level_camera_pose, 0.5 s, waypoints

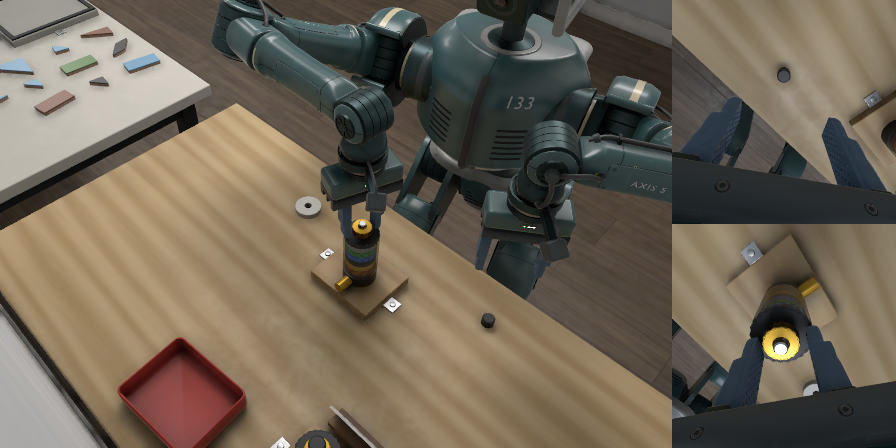R 43 675 609, 2 100 0, -92 2 -40, 39. L 254 661 521, 0 100 0, -99 -1 16, 72. Base. Camera 1639, 1 74 67, 100 -1 0
R511669402502600500408502460039 L563665380500600500401499516072 B500500500

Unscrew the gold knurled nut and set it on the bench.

R511669402501600500425501566039
